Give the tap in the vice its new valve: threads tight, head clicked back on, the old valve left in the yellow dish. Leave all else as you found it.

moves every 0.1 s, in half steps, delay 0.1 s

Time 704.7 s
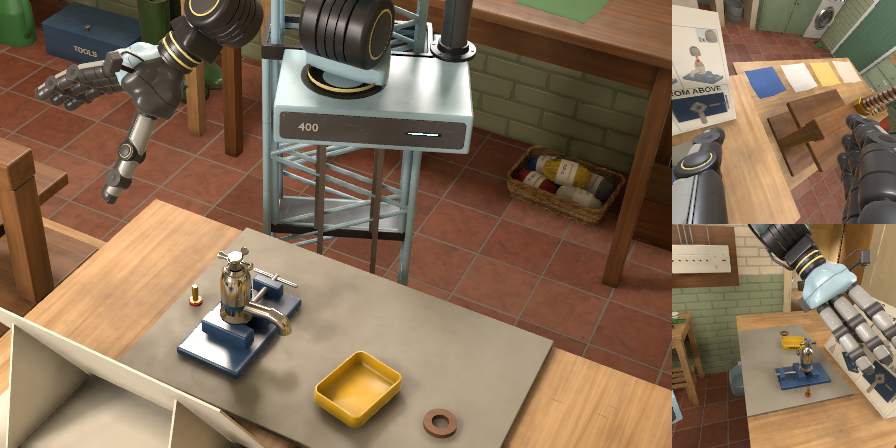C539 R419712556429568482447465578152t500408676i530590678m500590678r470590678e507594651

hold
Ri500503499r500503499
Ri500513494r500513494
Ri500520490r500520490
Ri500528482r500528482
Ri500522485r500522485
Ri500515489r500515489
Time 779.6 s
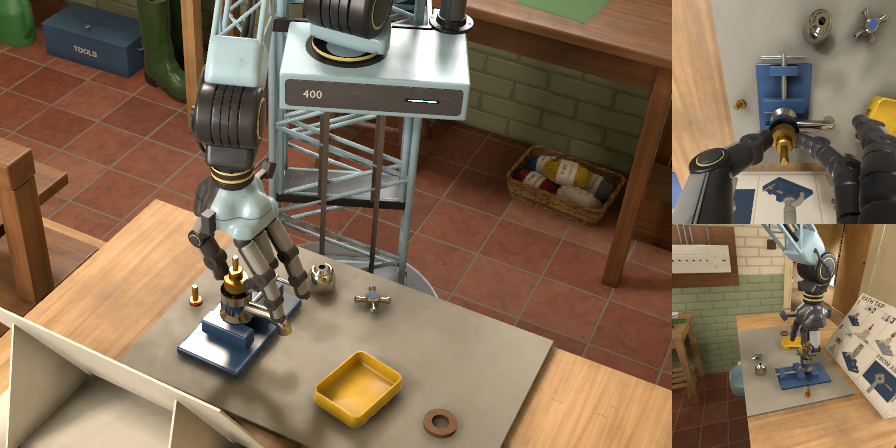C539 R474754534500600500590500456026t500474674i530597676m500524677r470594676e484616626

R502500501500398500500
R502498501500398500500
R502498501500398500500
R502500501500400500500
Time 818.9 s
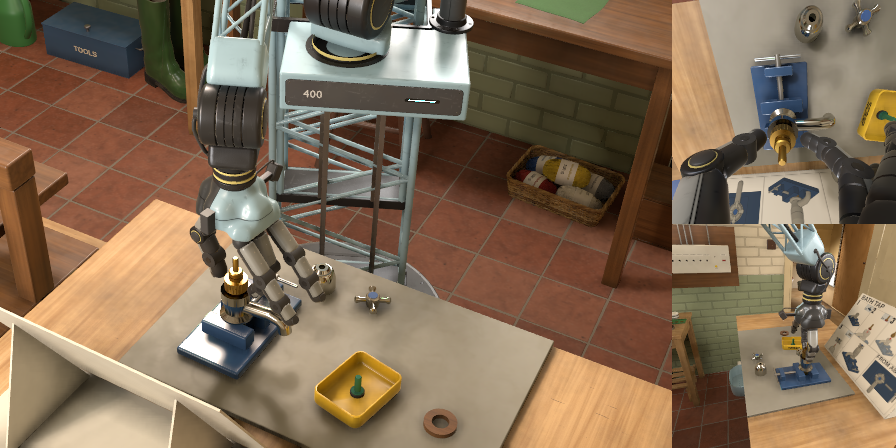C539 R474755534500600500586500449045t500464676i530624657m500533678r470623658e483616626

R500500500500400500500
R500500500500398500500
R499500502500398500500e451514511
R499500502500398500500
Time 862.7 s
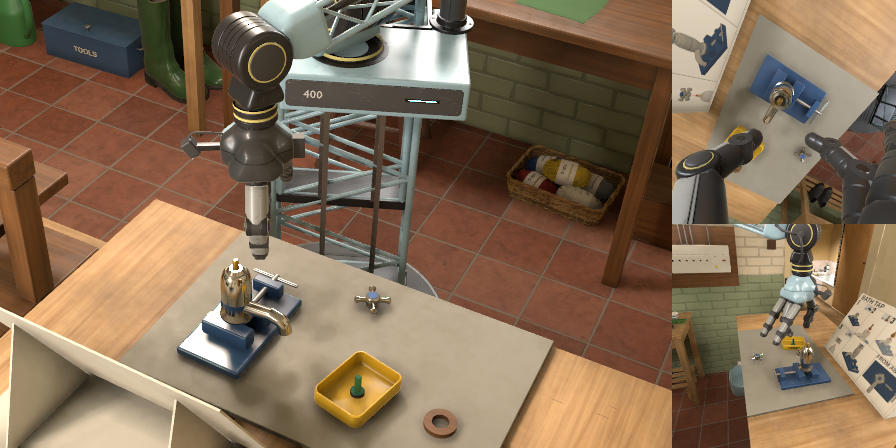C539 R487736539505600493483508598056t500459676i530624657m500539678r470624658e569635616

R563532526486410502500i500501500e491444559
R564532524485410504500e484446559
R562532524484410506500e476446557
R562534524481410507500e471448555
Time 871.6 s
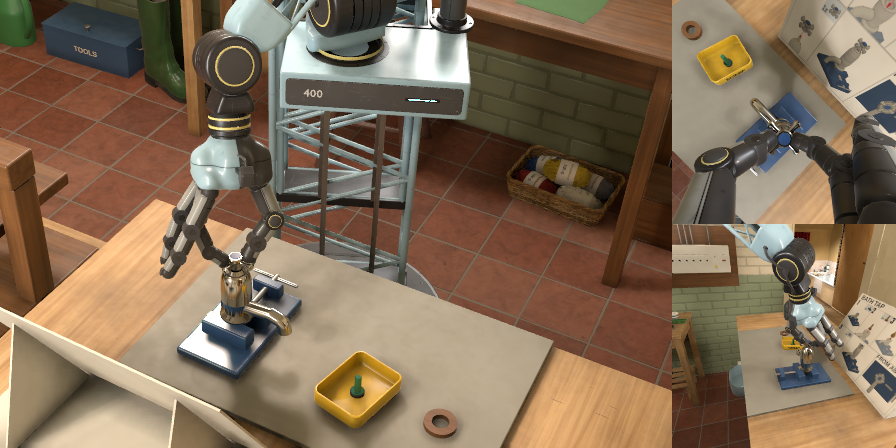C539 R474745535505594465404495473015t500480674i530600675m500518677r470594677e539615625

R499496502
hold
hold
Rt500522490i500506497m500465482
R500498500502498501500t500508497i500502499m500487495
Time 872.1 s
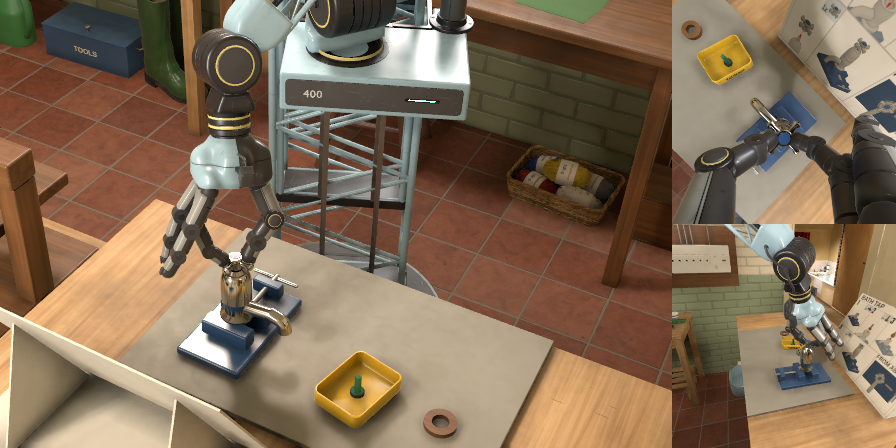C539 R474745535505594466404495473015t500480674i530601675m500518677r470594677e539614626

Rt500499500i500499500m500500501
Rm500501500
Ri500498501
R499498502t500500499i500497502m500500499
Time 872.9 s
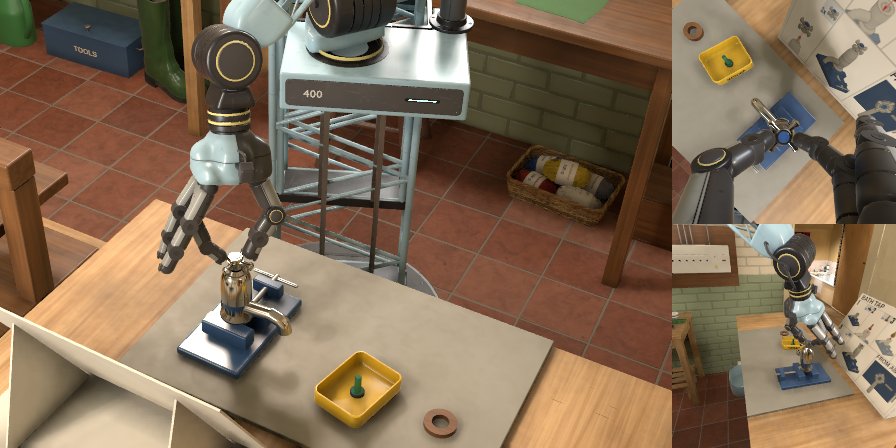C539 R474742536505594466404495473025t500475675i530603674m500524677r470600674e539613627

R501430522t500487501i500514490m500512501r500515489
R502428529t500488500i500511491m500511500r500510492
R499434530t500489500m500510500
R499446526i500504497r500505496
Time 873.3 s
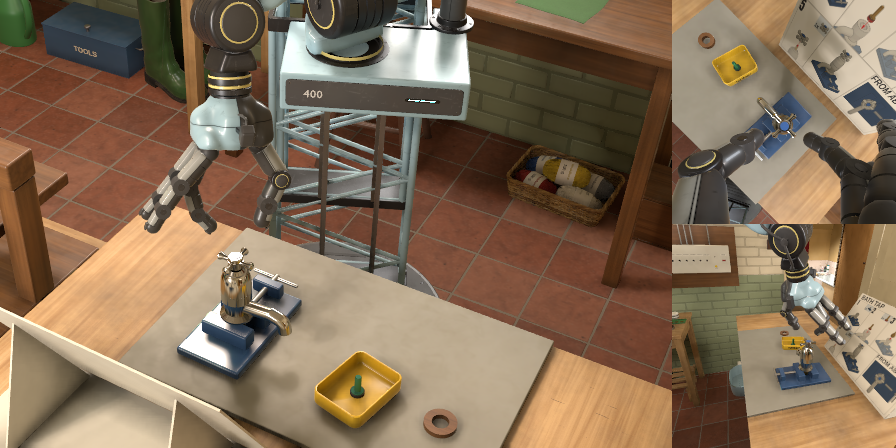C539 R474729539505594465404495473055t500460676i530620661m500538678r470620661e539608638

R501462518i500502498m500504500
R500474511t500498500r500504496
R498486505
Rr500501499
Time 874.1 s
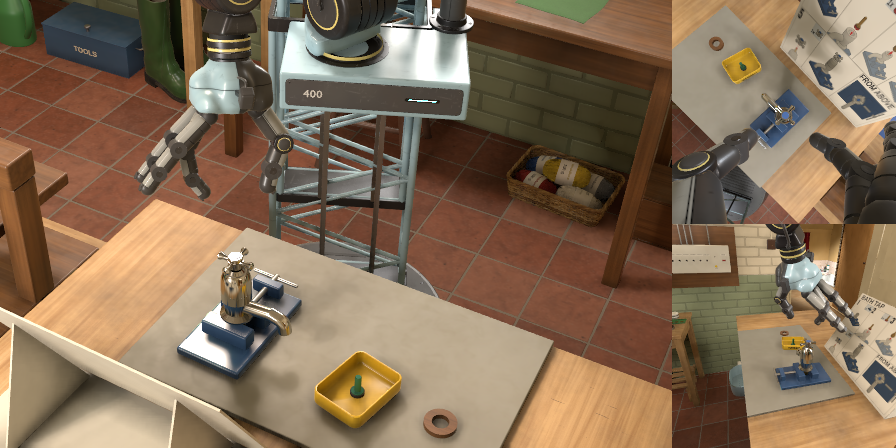C539 R474719544505594466404495473069t500453676i530624657m500545678r470625657e538604646

hold
hold
hold
hold
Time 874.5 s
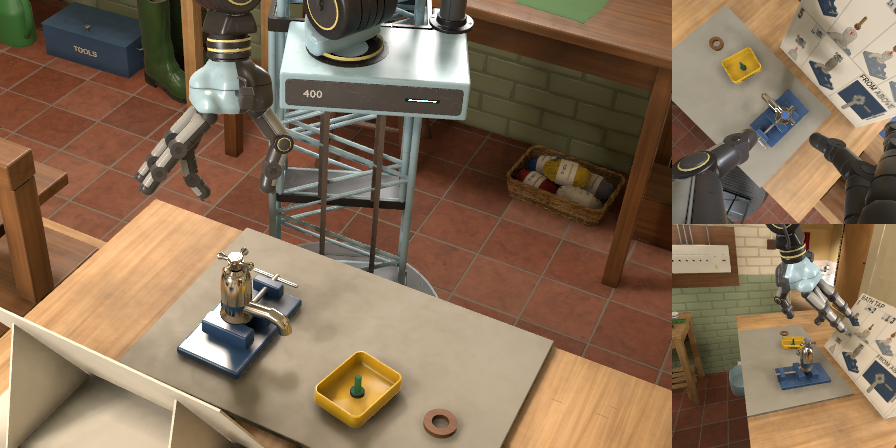C539 R474719544505594466404495473069t500453676i530624657m500545678r470625657e538604646

done
